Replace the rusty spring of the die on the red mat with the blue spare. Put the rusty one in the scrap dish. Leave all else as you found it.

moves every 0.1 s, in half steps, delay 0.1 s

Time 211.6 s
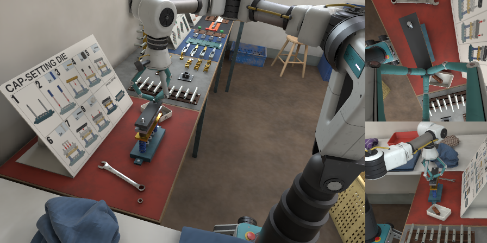C536 R488617426500600500483500599007t500492665i509505666m491505667e548546491

R503500496500652500500
R503500496500652500500e504500503
R503500496500652500500
R503500496500652500500
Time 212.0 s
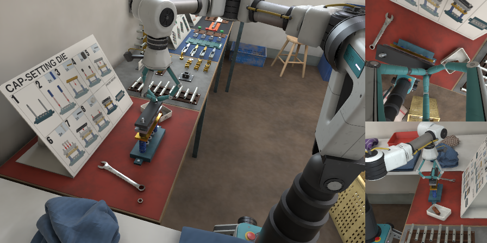C536 R488617426500600500556500583007t500492665i509505666m491505667e548546491

R503500496500652500500
R503500496500652500500
R503500496500652498500
R503500496500652498500e500500500
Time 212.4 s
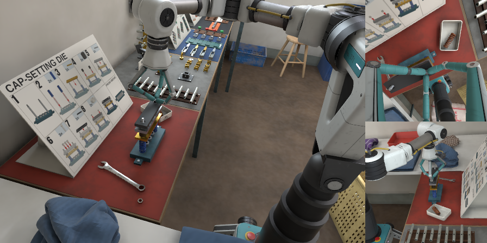C536 R488617426500600499599500510007t500492665i509505666m491505667e548547491

R503500496500652498500
R503500496502652500500
R503500496502652500500
R503500496500652500500
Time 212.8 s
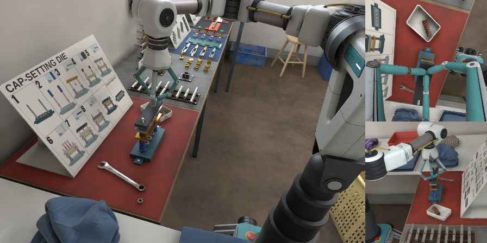C536 R488617426500600500563500423007t500492665i509505666m491505667e548547491

R503500496500652500500
R501500496500652500500
R501500496500650500500e500502500
R501500496500624500500
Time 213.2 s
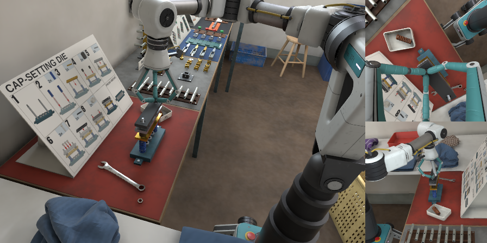C536 R488617426500600500492500400007t500492665i509505666m491505667e548547491

R501500496500578500500
R501500496500536500500
hold
hold
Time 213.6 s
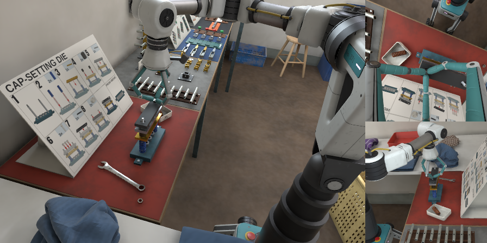C536 R488617426500600500459500409007t500492665i509505666m490505667e548547491

hold
R503500496500496500500t500503499i495497498m506498498
R503500496500484500500t500501499i498499499m502499499
R503500496500444500500t500499500i501500500m499500500
R501500496500400500500t500498500i501501500m499501500
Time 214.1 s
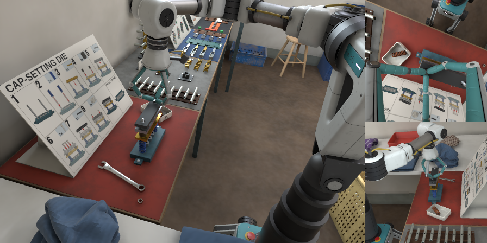C536 R488617426500600500463500407007t500492665i509505666m490505667e548547491

R500498498500366500500t500498500i502501500m498502500
R500498498500352500500t500497500i503502500m498502500
R500498498500348502500t500496501i503502500m497502500
R501498496500348502500m498501500e505494505
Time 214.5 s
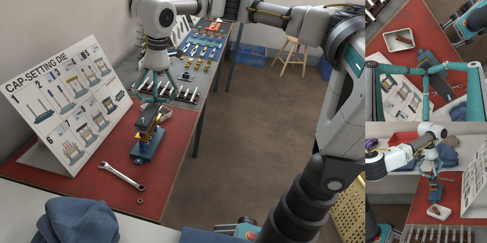C536 R488617426501600500534500406013t500489665i512507666m488507667e548547491

R503498496500350502500t500497501
R502498498502350500500t500498501i501500500
R502498498502350500500i501500501m500501501
R500498498500348500500t500498501
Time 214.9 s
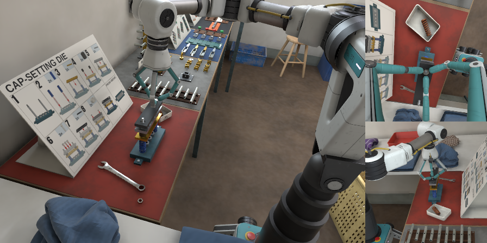C536 R488617426500600500594500465018t500485666i513508667m486508667e548546491

R500496498500348500500i501501501
R502498498500350500500t500499501
R502498498500350500500
R503498496500350500500e502496502
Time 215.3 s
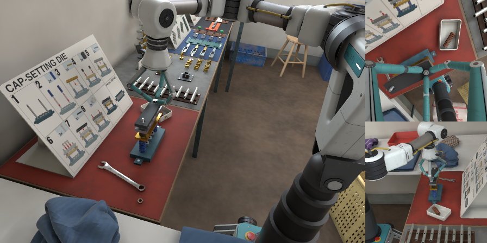C536 R488617426500600500587500549020t500484667i514508668m486509668e548547491

R501498496500350500500
R501496496500350500500
R500498498500348500500
R502498498500348500500
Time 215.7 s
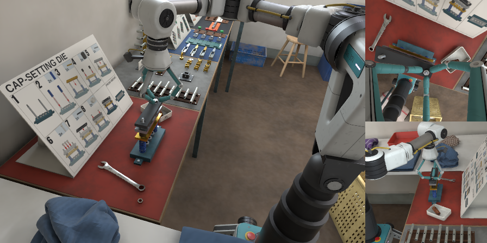C536 R488617426500600500519500598020t500484668i514508668m486509668e548546491

R502498498500350500500
R502498498500350500500
R502498498500350500500e504496503
R500498498500348500500
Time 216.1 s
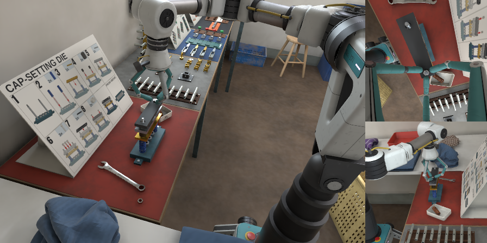C536 R488617426500600500438500578020t500484668i514508668m486509668e548546491

R501496496500350500500
R501498496500358500500
R503498496500398500500
R502498498500444500500
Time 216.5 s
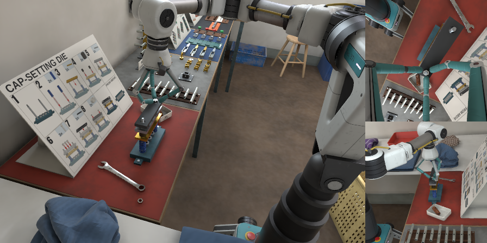C536 R488617426500600500400500506020t500484668i514508668m486509668e548546491

hold
hold
hold
hold
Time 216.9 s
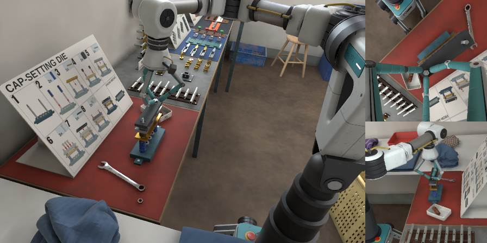C536 R488617426500600500400500490020t500484668i514508668m486509668e548546491

Rt500505500i496497500m504497500
hold
Rt500505500i495497500m504497500
Rt500505500i495498500m505497500
Rt500502500i499500500m500500499
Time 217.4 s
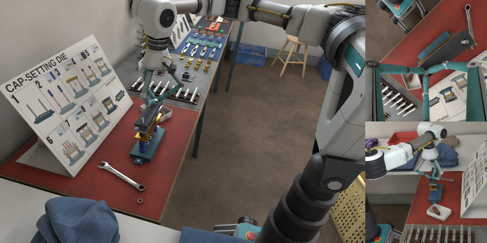C536 R488617426500600500400500490010t500489668i510505668m490506668e548546491

Rt500502498i497499498m503498498
Rt500503497i495497496m505497496
hold
R500498498500526500500t500503499m506497497
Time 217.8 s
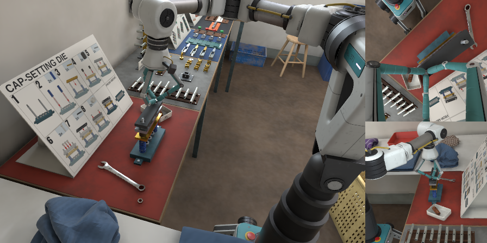C536 R488617426500600500400500490007t500492666i509505667m490505667e548545491

R503500496500572500500i495497497
R503500496500614500500t500503499i494497497
R503500496500640500500t500504498i493497496m507496496e502500502
R502500498500648500500i493496496m508496496
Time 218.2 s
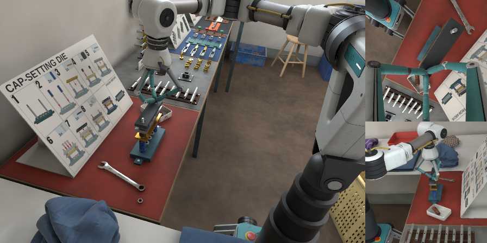C536 R488617426500600500409500541007t500492666i509505667m490505667e548546491

R502500498500652500500
R502500498500652500500
R502500498500652500500
R502500498500652500500
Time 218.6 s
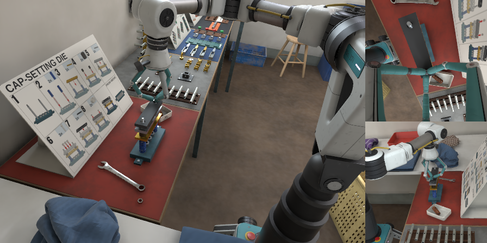C536 R488617426500600500473500596007t500492666i509505667m490505667e548546491

R503500496500652500500e504500503
R503500496500652500500
R503500496500652500500
R503500496500652500500
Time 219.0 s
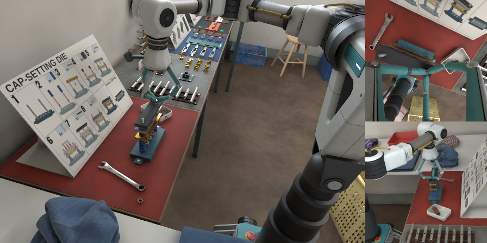C536 R488617426500600499556501583006t500492666i509505667m491505667e548546491

R503500496500652500500
R503500496500652498500
R503500496500652498500e500500500
R503500496500652498500
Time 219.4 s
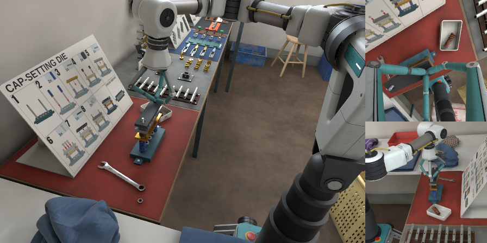C536 R488617426500600499600500510006t500492666i509505667m491505667e548547491

R503500496502650500500
R503500496502650500500
R501500496502652500500
R501500496500652500500
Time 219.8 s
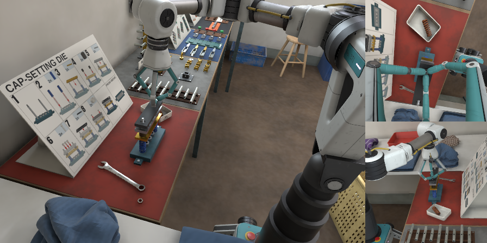C536 R488617426500600500572500430006t500492666i509505667m491505667e548547491

R501500496500652500500
R501500496500652500500e502502502
R501500496500652500500
R500500498500626500500
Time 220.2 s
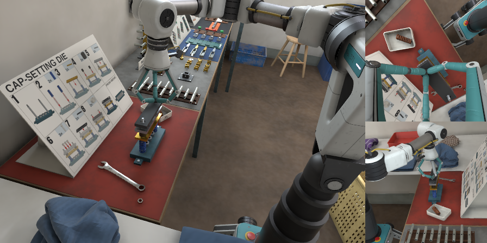C536 R488617426500600500493500400006t500492666i509505667m490505667e548547491

R502500498500580500500
hold
hold
hold
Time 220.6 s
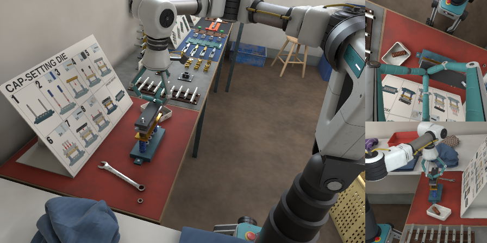C536 R488617426500600500459500409006t500492666i509505667m490505667e548547491

hold
R501500496500494500500i495496497m507498497
R501500496500484500500t500501499i498499499m502499499
R501500496500444500500t500499500i501500500m499500500
R502500498500400500500t500498500i501501500m499501500
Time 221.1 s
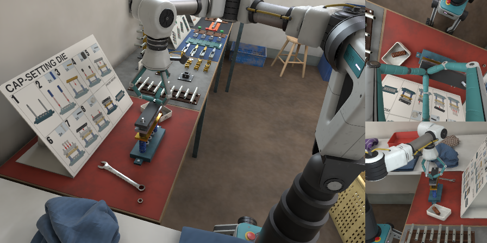C536 R488617426500600500463500407007t500492665i509505667m490505667e548547491

R502500498500366500500t500498500i502501500m498502500
R500498498500352502500t500497500i503502500m498502500
R500498498500348502500t500495500i504502500m496503500e504494503
R501498496500350502500t500495501m497502500
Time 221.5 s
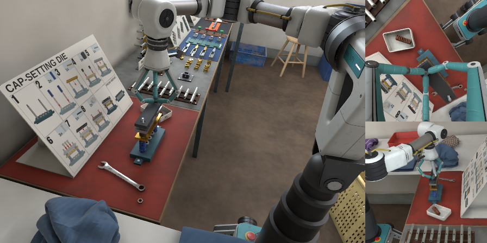C536 R488618426500600500544500410014t500488665i512507667m487507667e548548491

R500498498500350500500t500497501
R502498498502350500500t500499501
R502498498502348500500t500499501
R503498496500348500500t500499501m501500500
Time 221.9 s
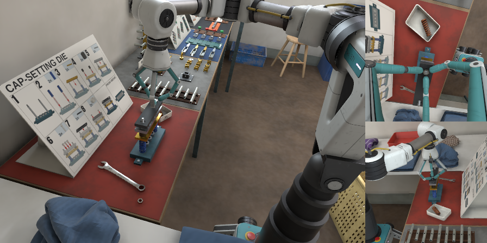C536 R488618426500600500594500465019t500485666i514508667m485508667e548547491

R503496496500350500500
R500498498500350500500
R500498498500350502500e502494502
R500498498500350500500
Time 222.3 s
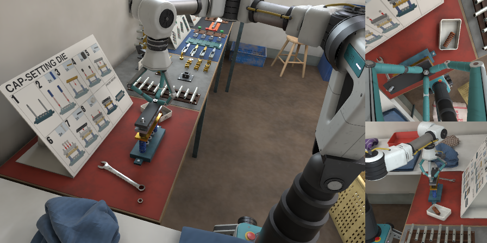C536 R488618426500600500587500549019t500484667i514508667m486508667e548547491

R502496498500350500500
R502496498500348500500
R502498498500348500500
R502498498500348500500
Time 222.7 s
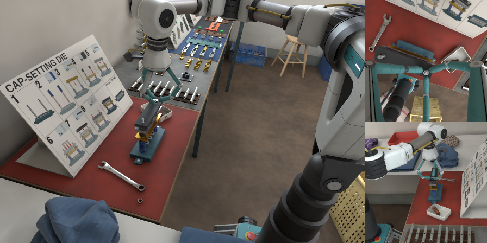C536 R488617426500600500519500598019t500484667i514508667m486508667e548546491

R501498496500350500500
R501498496500350500500
R501498496500350500500e500496500
R502498498500350500500
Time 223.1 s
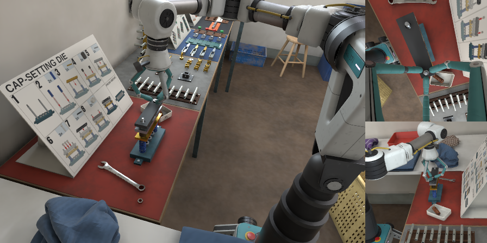C536 R488618426500600500438500578019t500484667i514508667m486508667e548546491

R502498498500350500500
R502498498500358500500
R500498498500396500500
hold
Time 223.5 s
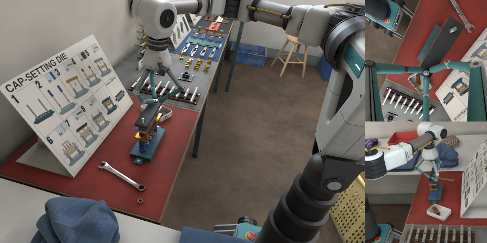C536 R488618426500600500400500506019t500484667i514508667m486508667e548546491

hold
hold
hold
hold
